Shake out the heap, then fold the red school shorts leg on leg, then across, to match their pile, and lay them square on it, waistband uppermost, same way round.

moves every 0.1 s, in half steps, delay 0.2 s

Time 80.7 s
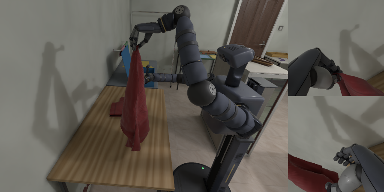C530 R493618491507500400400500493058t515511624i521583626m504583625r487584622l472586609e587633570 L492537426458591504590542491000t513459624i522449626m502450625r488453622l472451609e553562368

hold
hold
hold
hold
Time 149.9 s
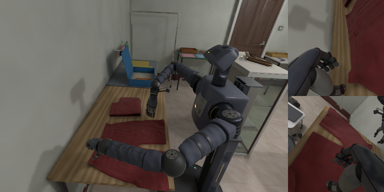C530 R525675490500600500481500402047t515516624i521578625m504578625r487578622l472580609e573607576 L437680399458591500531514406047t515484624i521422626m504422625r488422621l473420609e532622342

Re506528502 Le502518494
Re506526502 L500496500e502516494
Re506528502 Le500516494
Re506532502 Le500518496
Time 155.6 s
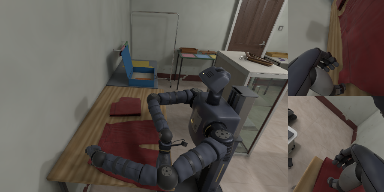C530 R536694374500600500491500400033t515523624i521571626m504571626r487572622l472574609e522638477 L432694400456589510518520404044t515483624i521424625m504424625r488423622l472421609e529649346

R500520500e500528504 L492520502
R502520500e502530500 L492520502
R502516500e502530504 L494518500
R500510500e502524502 L498510500
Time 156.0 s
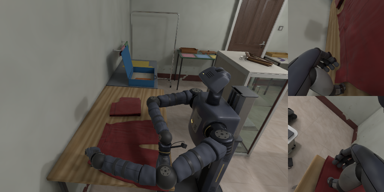C530 R536698374500600500491500400033t515523624i521571626m504571626r487572622l472574609e522645477 L431698400456589511518520404044t515483624i521424625m504424625r488423622l472421609e528652348

L500504500
hold
hold
hold
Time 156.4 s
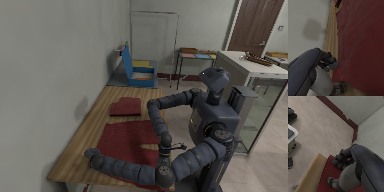C530 R536700374500600500491500400033t515523624i521571626m504571626r487572622l472574609e522648477 L430700400456589510518520404044t515483624i521424625m504424625r488423622l472421609e528652349

hold
hold
L498502502
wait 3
R500502500
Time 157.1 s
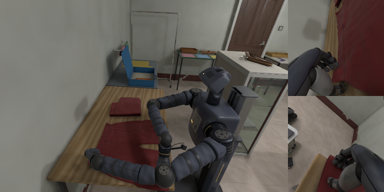C530 R536700374500600500491500400033t515523624i521571626m504571626r487572622l472574609e522648477 L430700400456589510518520404044t515483624i521424625m504424625r488423622l472421609e528652349

R500504502 Lt500499500
R500506502
R500508500
R500508500 L498502500
R500506500
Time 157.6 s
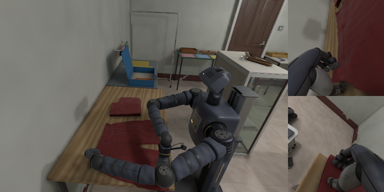C530 R536701374500600500491500400033t515523624i521571626m504571626r487572622l472574609e522648477 L430700400456589510518520404044t515483624i521424625m504424625r488423622l472421609e528652349

R500508500
R500508500500500498500i501501499 L500504500
Rm500501500
Rt501501500 Lt501500501
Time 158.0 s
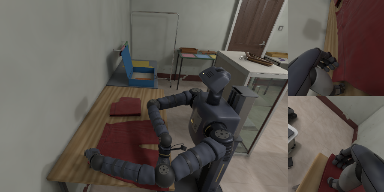C530 R536702374500600500491500400033t515522624i521570626m504570625r487572622l472574609e522649477 L430700400456589510518520404043t514482624i521424625m504424625r488423622l472421609e528653350

hold
Lt502501501
Lt502501500
hold
Ri500500501 Lt502501500
Rt501505500i500497500m500496500r500495500l500495500 L498504502t501495500i500504501m500505500r500505500l500505500
Li500504500
R500506500t500505500i500495500m500495500r500495500l500495500 L498504504t501494500i500505500m500505500r500505500l500505500
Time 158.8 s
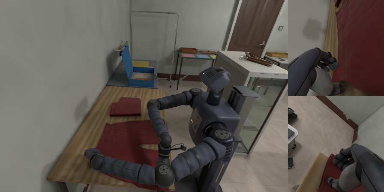C530 R536702374500600500491500400034t515522624i521571625m504571625r487572622l472574609e522649477 L430700400456589510518520404043t514482625i521424625m504424625r488423622l472422609e528653350

Rt500505500m500496500r500495500l500495500 L498502506t501495500i500506500m500505500r500505500l500505500
Ri500497500m500496500r500495500l500495500 L498502506t501495500m500505500r500505500l500505500
Rt500505500i500496500m500496500r500495500l501495500 L498502506t501495500i500505500m500505500r500505500l500505500
Rt500505500i500496500m500495500r500495500l501494500 L498502506t501494500i500506500m500505500r500505500l500505500
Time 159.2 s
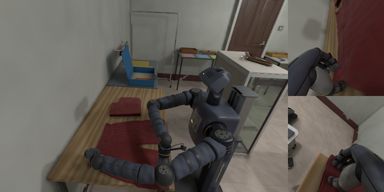C530 R536702374501600500491500400025t515526624i521566625m504565625r487565622l472567609e522649477 L430700401456589510518520404031t514477625i521430626m504431626r488430622l472429609e527653350

Rt500506500i500496500r500495500l500495500 L498504506t501494500i500506500m500505500r500505500l500505500
Rt501506500i500495500m500495500r500495500l500495500 Lt501494500i500506500m500506500r500505500l500505500
Rt501507500i500495500m500495500r500495500l500495500 L498504502t501494500i500506500m500506500r500505500l500505500
Rt501507499i500495500m500495500r500495500l500495500 Lt501494500i500506500m500506500r500505500l500505500
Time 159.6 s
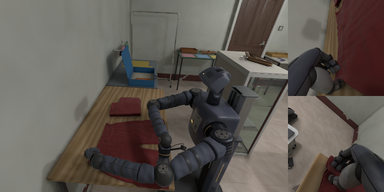C530 R536702374501600500491500400017t514530625i521563625m504561625r487559622l472560609e522649477 L429701402456589510518520404019t514471625i521437626m504437626r488436622l472435609e527653351

R500506500t501502499i500494500m500495500r500495500l500495500 L498504500t501494500i500506500m500506500r500505500l500505500
Ri500493499m500494499r500495500l500495500 Lt501494500i500507500m500506500r500505500l500505500
Ri499492499m500494499r500495500l500494500 L498504500t501493499i500507499m500506499r500505500l500505500
Ri499493499m500494500r500495500 Lt501493499i500507499m500506499r500505500l500506500
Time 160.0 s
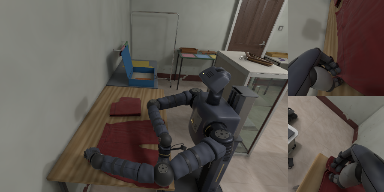C530 R536701374500600500491500400010t515533625i522558626m504556626r487553622l472554609e522649477 L429701402456589510518520404006t514465625i521444626m504444626r488442622l472441609e527653351

Ri500494499m500495500 Lt501492499i500507498m500506499r500505500l500506500
Ri500494499m500495500 L498504500t501497499m500506499r500505500l501506500
Ri500494499 Lt502481494i499510496m501506497r500505500
R498508502t501503500i500499500m500499500 Lt504466485i498518492m501510494
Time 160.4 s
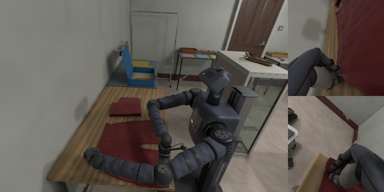C530 R536702374500600500491500400005t514531624i521552625m504550626r487547622l472549609e522649477 L429701402456589510518520404000t514463626i521448626m504448627r488448622l472448609e527653352

Rt502519495i499492497m501496498 Lt506455475i498524488m501512492
Rt504534487i498485493m501491495
Rt506542478i498480489m501488493 Lt505458476m502511494
Rt506542478i497479489m502487493
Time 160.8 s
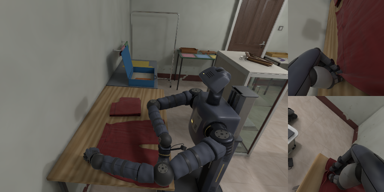C530 R536701374500600500491500400000t514533625i521548625m504549626r487547622l472549609e522649477 L429701402456589510518520404000t515460625i521447626m502452624r488453622l473451609e527653352

hold
Lt506458476i497526487
hold
Li497526487
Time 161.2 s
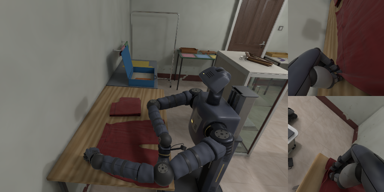C530 R536702374500600500491500400000t514535624i521549625m502549626r487547622l472549609e522649477 L429701402456589511518520404000t516460625i522447626m502452624r488453622l473451609e527653352

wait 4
R500502502 L500500500
R500494504498502500500e500510506 L500496502
R500480508t506540479e498508512 L500486504500498500500
R502464514496500500500e494492520 L500476508502496502500t504465482i497523490m503508496
R504452516494498500500 L500468512502496502500t502472488i497519493m502506498
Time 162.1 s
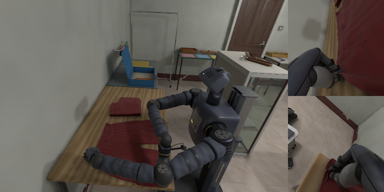C530 R536701375500600499490499400000t514536624i522549625m502549626r487547622l472549609e522650478 L429700402456589511518520404000t516460625i522447626m502452624r488453622l473451609e527652351

R502448520494500500500i497477488 L502464514500496502500t501479491i498516494m502504498
R502450522494500500500t506539479 L502466514500496500500t501478491
R502450524494500502500 L500466516502496500500t501477491m501505497
R504452528496500500500 L500468518502496502500
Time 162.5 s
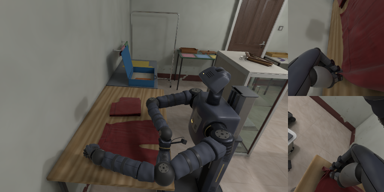C530 R536691378500600495490495401000t515538624i521550626m502549626r487547622l472549609e520646484 L429694405455589510521521404000t517460625i524447626m504452625r488453622l473451609e527649349

R504454530496500500500e494466532 L502468520
R504456534496500500500e494460536 L502470522500498500500
R504456536496500500500 L502470526500498500500
R502458538496500500500 L502472528500496500500
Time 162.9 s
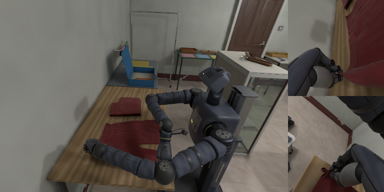C530 R537680384499600491490491401000t514538624i521550626m502549626r487547622l472549609e519639491 L429687409454588509523522405000t517461625i524448626m504451625r488453622l473451609e527645349

R502458540496500500500 L502470528502496502500
R504462540496500500500 L504474528e498476504
R504462540496500500500 L504476528500498502500
R504462542496500500500 L502476528500496500500
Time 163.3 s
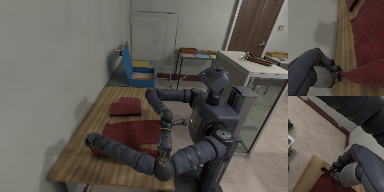C530 R538670393499599488490488401000t514538624i521550626m502549626r487547622l472549609e519636500 L430680415453588509525523406000t517461625i524448626m504451625r488453622l473451609e526641350

R504464544496500500500 L502478530
R504466544496498500500 L502474532502498502500
R504466546496498500500 L502478532
R504468548496500500500 L502478532500498500500
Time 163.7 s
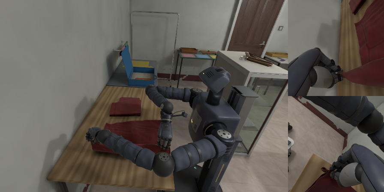C530 R538662403499599484490484402000t514538624i521550626m502549626r487547622l472549609e520633510 L431675422453588508527523407000t517461625i524448626m504451625r488453622l473451609e525636353

R504470548 L504480534500496500500
R504474550498500500500 L504482534
R504476550496500500500 L502482534502498502500
R504478550494500500500 L502484534502496502500
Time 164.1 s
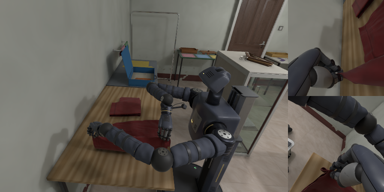C530 R539657412498598482490482402000t514538624i521550626m502549626r487547622l472549609e522632521 L431671428452588508529524407000t517461625i524448626m504451625r488453622l473451609e524633356

R504478550e522498556 L504486534e494474518
R506482552496500500500e525498558 L504486536500496500500e494472524
R506482552494500500500 L504488536500496500500
R504486550 L502490534500496502500
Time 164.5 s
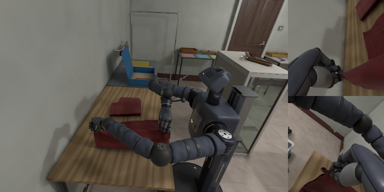C530 R540651424498597478490478403000t514538624i521550626m502549626r487547622l472549609e527632533 L432668436451587507531525408000t517461625i524448626m504451625r488453622l473451609e523628360

R502490542496500500500 L502494530
R502494528 L502494520502498500500
R502496518 L502498510502498500500
L500498504
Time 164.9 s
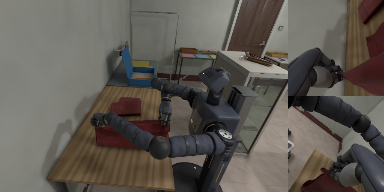C530 R541649432498597474490474404000t514538624i521550626m502549626r487547622l472549609e532635543 L432666442451587506533525409000t517461625i524448626m504451625r488453622l473451609e522626364

hold
L500500500
hold
hold
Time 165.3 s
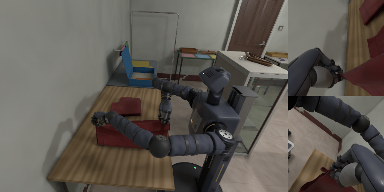C530 R541649434498597475490474404000t514538624i521550626m502549626r487547622l472549609e533635544 L432666443451587506533526409000t517461625i524448626m504451625r488453622l473451609e522626365

hold
hold
hold
hold
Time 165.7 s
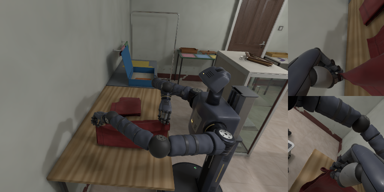C530 R541649434498597475490475404000t514538624i521550626m502549626r487547622l472549609e533635544 L432666443451587506533526409000t517461625i524448626m504451625r488453622l473451609e522626365

hold
hold
hold
hold
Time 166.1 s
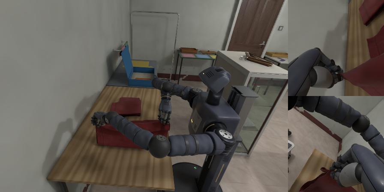C530 R541649434498597475490475404000t514538624i521550626m502549626r487547622l472549609e533635544 L432666443451587506533526409000t517461625i524448626m504451625r488453622l473451609e522626365

hold
hold
hold
hold
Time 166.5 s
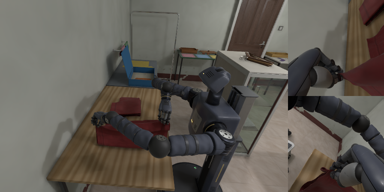C530 R541649434498597475490475404000t514538624i521550626m502549626r487547622l472549609e533635544 L432666443451587506533526409000t517461625i524448626m504451625r488453622l473451609e522626365

hold
hold
hold
R502498506 L500500504
